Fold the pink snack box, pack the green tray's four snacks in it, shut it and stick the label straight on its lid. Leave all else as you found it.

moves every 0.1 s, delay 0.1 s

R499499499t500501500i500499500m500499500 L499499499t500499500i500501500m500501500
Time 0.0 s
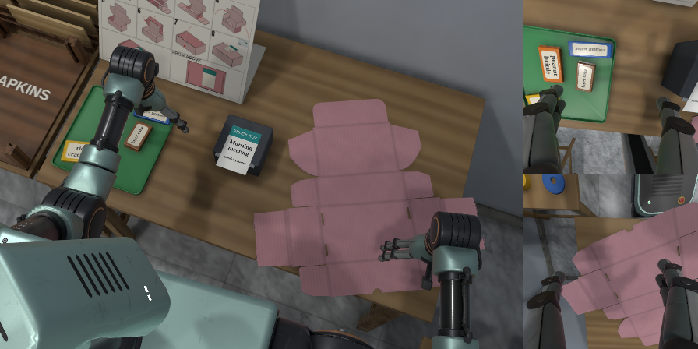C569 R583785308500600500404500527126t500425646i512574647m488574647e569722230 L437786393500600500596500473126t500575645i512426647m488426647e415731317

R492499506501501502500t500509500i500491500m500491500 L498499494502512498500t500491500i500509500m500509500
R481499516502503505500t500512500i500488500m500488500 L497500486505531495500t500488500i500512500m500512500
R473499523503504506500t500511499i500489499m500489499 L496501481507543494500t500489500i500511500m500511500
R471499525503505507500t500508499i500490499m500490499 L495501480508546493500t500492500i500511500m500511500
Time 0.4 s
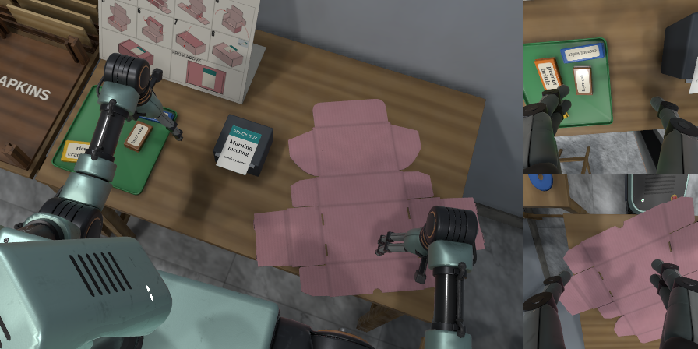C569 R577786315494600503405494531108t500437646i512562647m488562647e564726235 L436786389506600505580498440109t500564646i512438647m488438647e411735310

R471500526503505507500t500506500i500489500m500489500 L495500480508547493500t500493500i500511500m500511500
R471501526504505507500t500506500i500488500m500488500 L495500480508548493500t500494500i500511500m500511500
R472500525504505507500t500506500i500488500m500488500 L496500481508547493500t500494500i500511500m500511500
R472500525503504507500t500507500i500488500m500488500 L496501481508547493500t500494500i500511500m500511500
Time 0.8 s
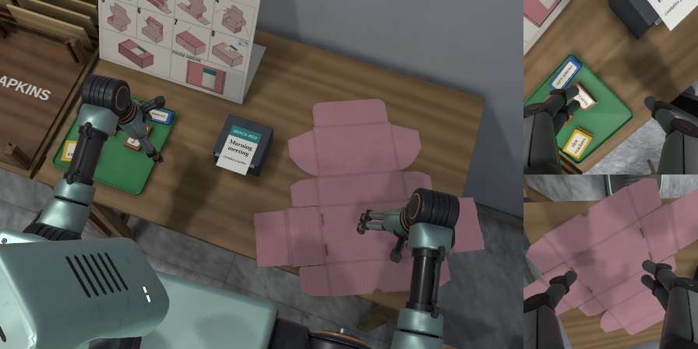C569 R566786325485599508408483536090t500443646i512550647m488550647e557731242 L435786382519598507531501405090t500556646i512449647m488449647e404738302

R472500525503504508500t500508500i500488500m500488500 L496501481511546493500t500493500i500511500m500511500
R472500525503505508500t500509500i500488500m500488500 L496501481515545494500t500492500i500511500m500511500
R471500525504505507500t500509500i500488500m500488500 L496500480518545494500t500491500i500512500m500512500
R472500524504505507500t500509500i500488500m500488500 L496500480519544494500t500491500i500512500m500512500
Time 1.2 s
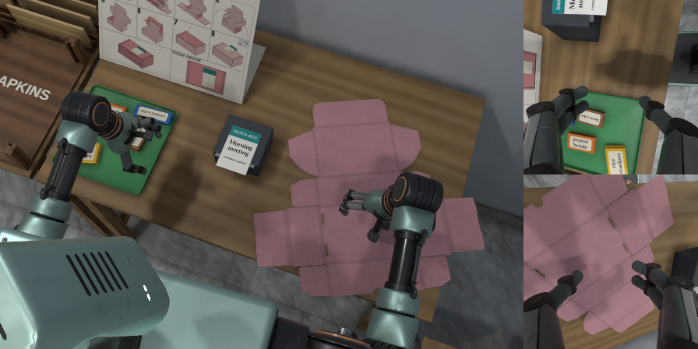C569 R555786336475596513413472541066t500453646i512536647m488536647e549735251 L434786374533594508466519408069t500548646i512462647m488462647e393739295

R472500524503505507500t500509500i500488500m500488500 L496501480520544494500t500491500i500512500m500512500
R472500526503505507500t500511500i500488500m500488500 L496501481520544494500t500490500i500513500m500513500
R472501525504504507500t500512500i500489500m500489500 L496501482519543494500t500488500i500513500m500513500
R472501525504504507500t500512500i500495500m500495500 L497500482519544494500t500488500i500506500m500506500
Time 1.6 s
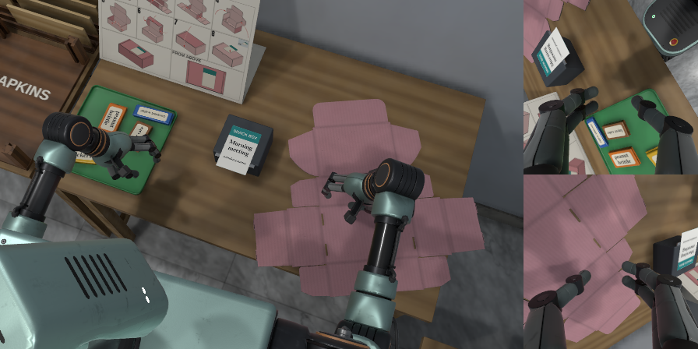C569 R543787347467592520420461546040t500465646i512522647m488522647e540737259 L433787366546588508423545455043t500537646i512477647m488477647e382738286

R480500518503504506500t500512500i500496500m500496500 L498500486515533496500t500487499i500505499m500505499
R491499508t500512500 L499500493507516498500t500487499
R499499500t500504499i500495499m500495499 L500499498t500495498i500506498m500506498
Rt500513495i500487496m500487496 L500498498500500500500t500487495i500513496m500513496
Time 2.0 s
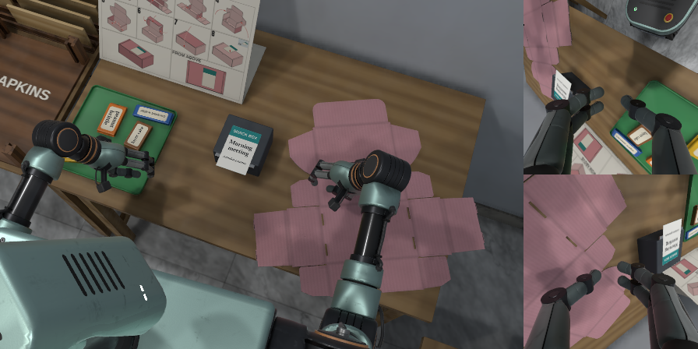C569 R536787354462589524425455547021t500479646i512517647m488517647e535738264 L432787362553585504416553494021t500521645i512483646m488483646e376736284

Rt500505499i500497499m500497499 L500499499t500498500i500501500m500501500
Rt500512496i500493497m500493497 Lt500489497i500505498m500505498
Rt500497502i500507502m500507502 Lt500502502i500494502m500494502
L500499499t500497499i500501500m500501500
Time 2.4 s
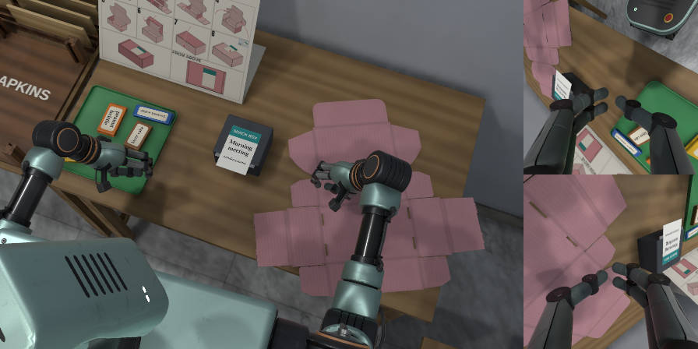C569 R536787354461589524425454547003t500489642i512509644m488509644e535738263 L432787362553585504416553494006t500512643i512489644m488489644e376736284

R500499498t500494503 L500498498t500505503i500495502m500495502
hold
Lt500503502
hold
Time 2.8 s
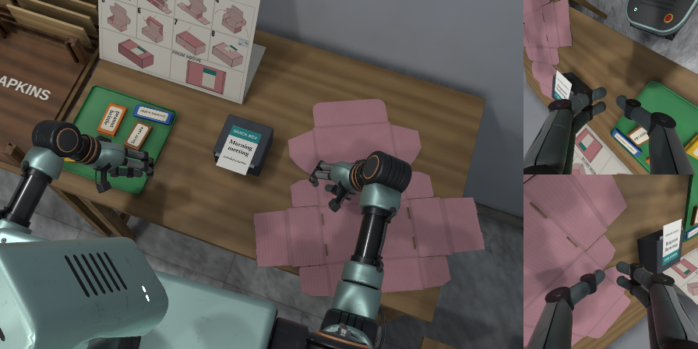C569 R536787354461589524425455547016t500483645i512516646m488516646e535738263 L432787362553585504416553494014t500517645i512485646m488485646e375736284

hold
B500499500
B502493497
B505481493
B509468489
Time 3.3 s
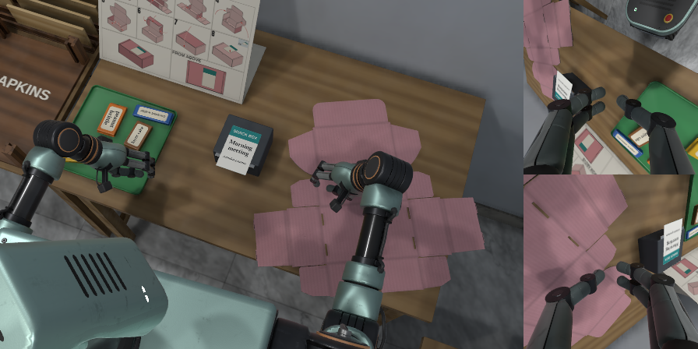C569 R539787353462589525425455548016t500483645i512516646m488516646e539738262 L435787362554584503416554495015t500517646i512485646m488485646e379736285

B512457486
B515448483
B516441480
B517439479
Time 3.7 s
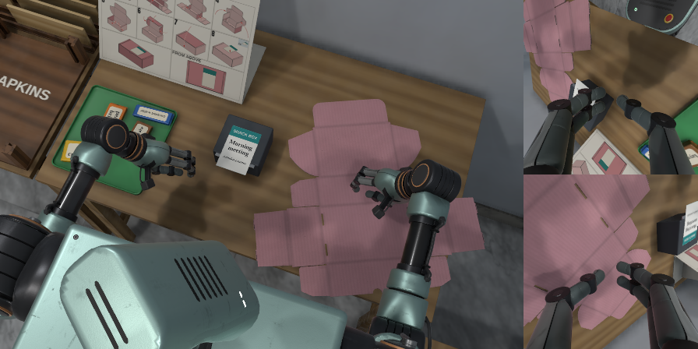C569 R567787349463589526427455552016t500483645i512516646m488516646e562738258 L464787362553585501415553499015t500517646i512485646m488485646e403736288

B517437478
B516439479
B515443480
B513451483
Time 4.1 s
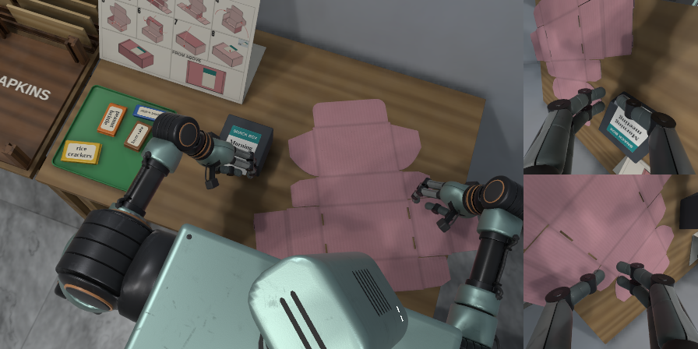C569 R600787341465589529431454556016t500483645i512516646m488516646e589738251 L498787361553585497415553504015t500517646i512485646m488485646e432736291

B511462487
B508472490
B504484494
hold
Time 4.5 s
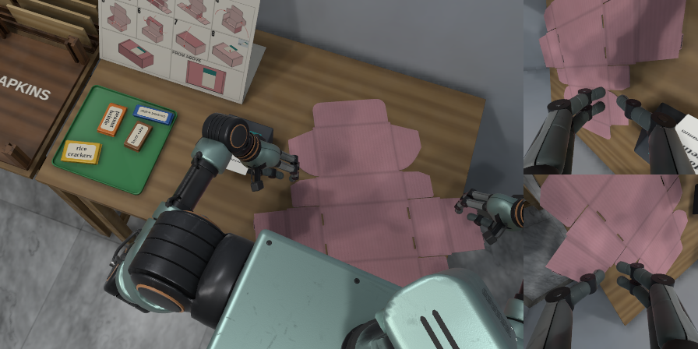C569 R617787336465589530433454558016t500483645i512516646m488516646e602738247 L515787359553585496415553507015t500517646i512485646m488485646e446735291

hold
hold
hold
hold
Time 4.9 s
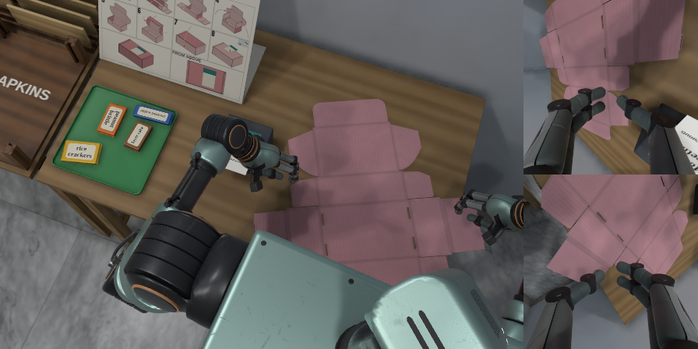C569 R615787336466589530432455558016t500483645i512516646m488516646e601738247 L513787359553585496416553507015t500517646i512485646m488485646e446736291

hold
hold
hold
hold
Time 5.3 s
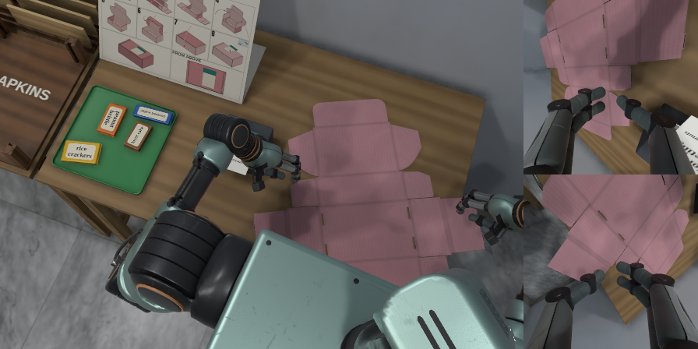C569 R616787336466589530433454558016t500483645i512516646m488516646e602738247 L514787359553585496416553507015t500517646i512485646m488485646e447736291

hold
R496511516 L510512507
R493523532 L521524515
R490528541 L527530519
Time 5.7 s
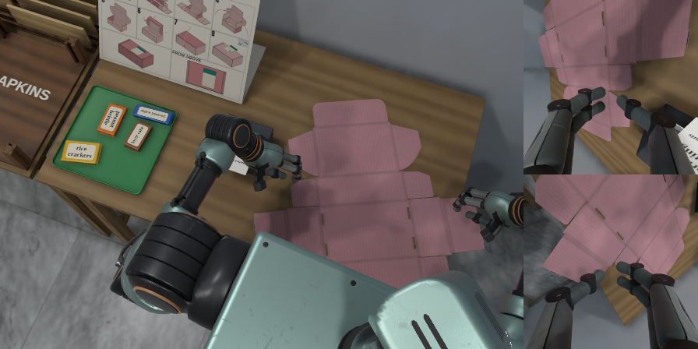C569 R614790340465589530433454558016t500483645i512516646m488516646e601737249 L517790361553585496416553507015t500517646i512485646m488485646e449736292

R491528540 L526530519
R490526537 L523528515
R491524532 L519524511
R493524522 L513524507
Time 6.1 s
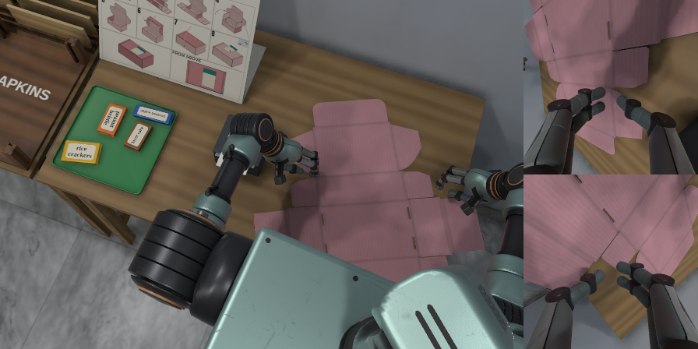C569 R610804359465589529432454558016t500483645i512516646m488516646e600729272 L528804369553585495416553506015t500517646i512485646m488485646e468739299

R496526510 L507524503
R498524502 L504521500
R498517499 L502515499
R497509495 L503508499
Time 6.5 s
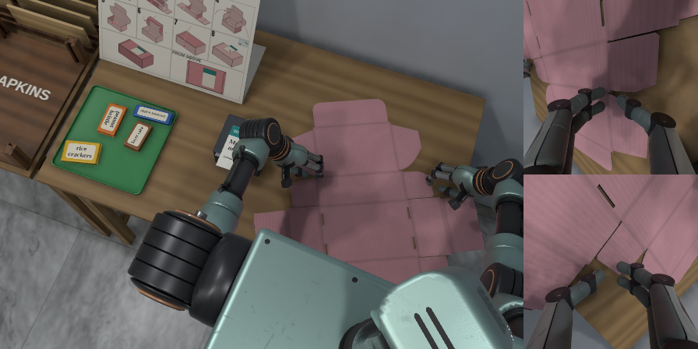C569 R609813362465589530432454558016t500483645i512516646m488516646e602724279 L531813370553585495416553507015t500517646i512485646m488485646e472739302

R495504492 L506504498
R494503488t500497501 L507502497t500503501
R496502487t500495502 L506502498
R498502479 L506502498t500505502
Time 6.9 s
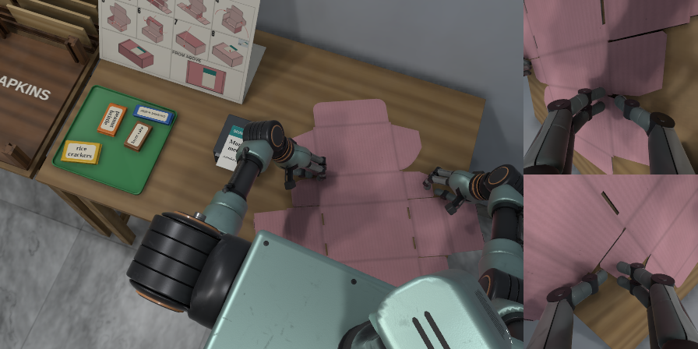C569 R608814360466589530432454558012t500487644i512516646m488516646e601725277 L533814370553585496416553507012t500514644i512485646m488485646e474739302

R498502467t500493502 L508501496t500506502
R497502458499499500500t500493503 L509501494
R497501456t500492503 L510501493t500507503
R496502457t500491503 L510502493t500508503
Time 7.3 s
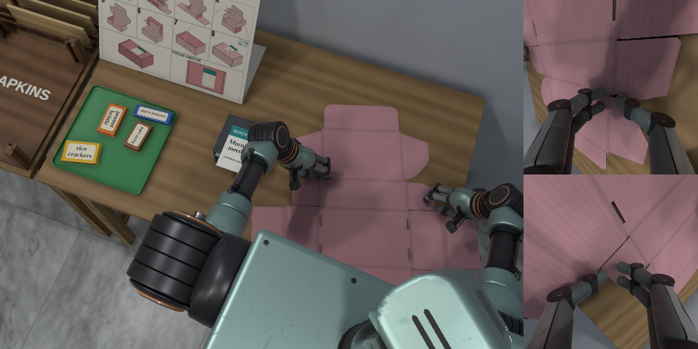C569 R607814345466589530432455557013t500486644i512516646m488516646e595736260 L536814369553585496416553507013t500514644i512485646m488485646e477739302

R495502458t500491503 L509502493
R494503459t500491503 L509502492t500508503
R493503459t500490503 L509502491t500508503
R494503466 L507503492t500508503
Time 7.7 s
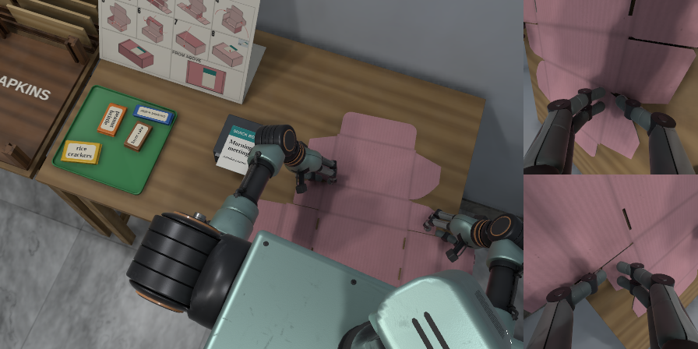C569 R604814330466589530432455557014t500485645i512516646m488516646e592740243 L540814367553585496416553507014t500516645i512485646m488485646e479739300

R496503476t500489503 L504503493t500508503
R498503486 L503503495t500509503
Rt500489503
R499503495t500488503
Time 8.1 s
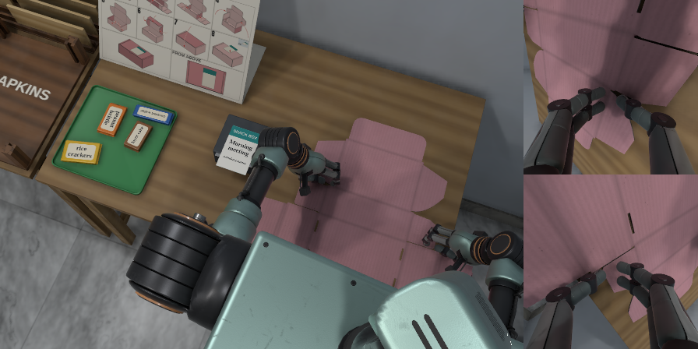C569 R603814324466589530432455557014t500485645i512516646m488516646e591741238 L541813366553585496415553507015t500516645i512485646m488485646e480739299

Rt500488504
hold
R500503497t500488504 L501504498t500509503 B499500500
R500504499 L502504500 B497500500
R502504501t500487503 L503504502 B494500500
R503504504 L505504505 B492500500
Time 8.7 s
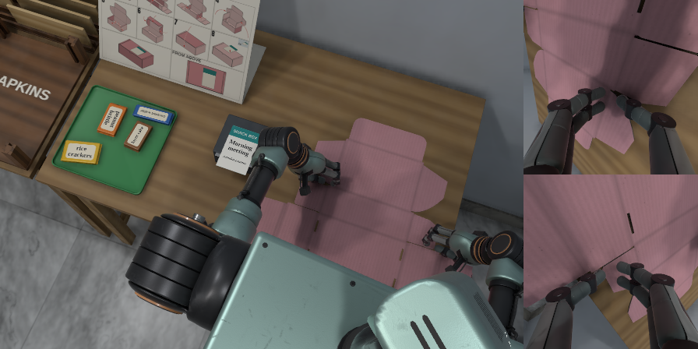C569 R603814325466589530432455557015t500484645i512516646m488516646e591741238 L541813366553585496415553507014t500516645i512485646m488485646e480739299

R504504506t500487504 L506504507t500510503 B490500500
R505504508 L506504509 B488500499
R505504510t500486504 L507504511 B486500499
R506504510 L508504511 B485500500
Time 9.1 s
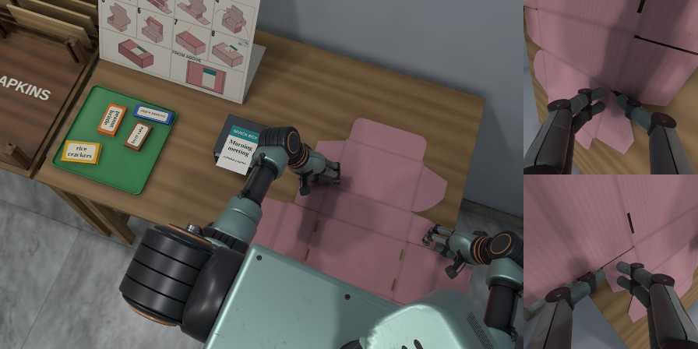C569 R603814325466589530432455557015t500484645i512516646m488516646e591740238 L541813366553585496415553507015t500517645i512485646m488485646e480738300

R507504511 L508504512 B484500500
R506504510 L508504512 B485500499
R506504510 L507504512 B485500499
R506504509 L507504510 B486500500
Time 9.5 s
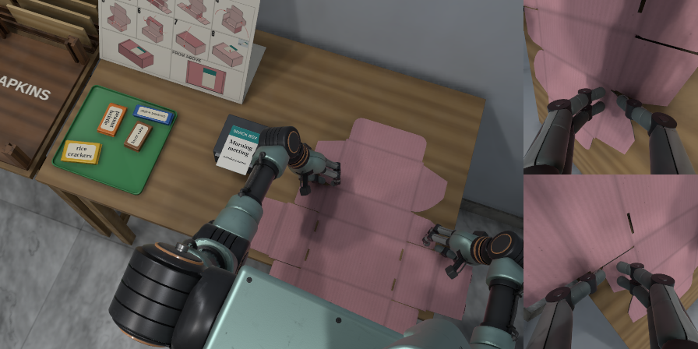C569 R603814324466589530432454557015t500484645i512516646m488516646e590738239 L541813366553585496415553507015t500517645i512485646m488485646e481734301

R506504508 L507504509 B487500500
R505504506 L506504507 B489500500
R504504503 L504504505 B492500500
R503504501 L503504502 B495500500
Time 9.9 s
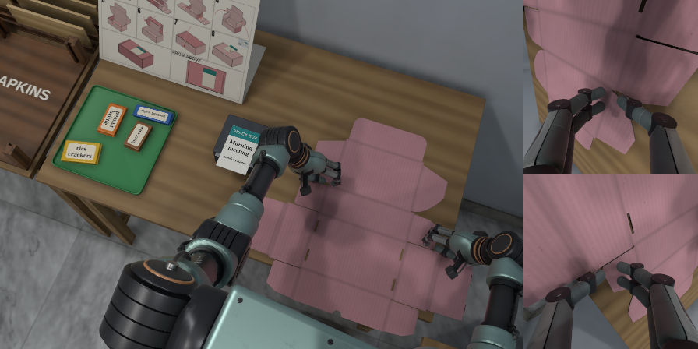C569 R603814324466589530432454557015t500484645i512516646m488516646e590737239 L541813366553585496416553507015t500517645i512485646m488485646e481732302

B497500500
hold
L501504497t500508503
hold
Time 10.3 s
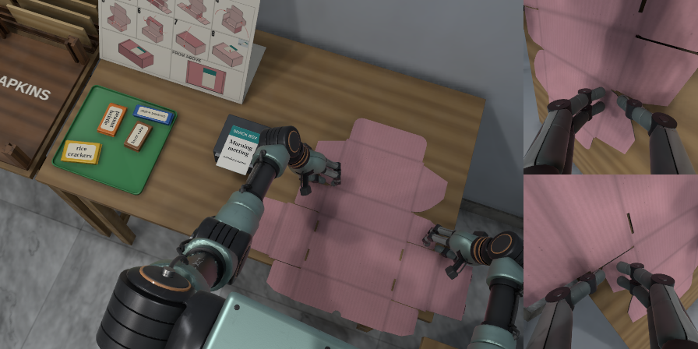C569 R603814324466589530432454557015t500484645i512516646m488516646e590736239 L541813366553585496416553507015t500517645i512485646m488485646e482731302

hold
R502499500500500500500 L500499500500500500500
R504498501 L498498501t500507503
R508497502 L493498504
R510496502t500491502 L489497506
